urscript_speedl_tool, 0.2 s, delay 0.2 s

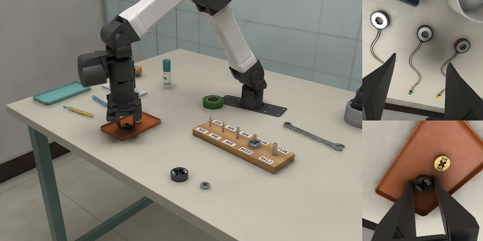R -151 474 931, 1 100 1, 99 -1 11, 33. L 516 376 463, 3 100 -1, 83 -3 -56, 75. Camera 491, -1 45 89, 100 2 0

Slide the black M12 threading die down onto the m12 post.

speedl(in_tool([0.000, 0.000, 0.000, 0.00, 0.00, 0.00]), a=5) # right
rq_move(123) # right
speedl(in_tool([0.000, 0.000, 0.000, 0.00, 0.00, 0.00]), a=5) # left
rq_move(0) # left
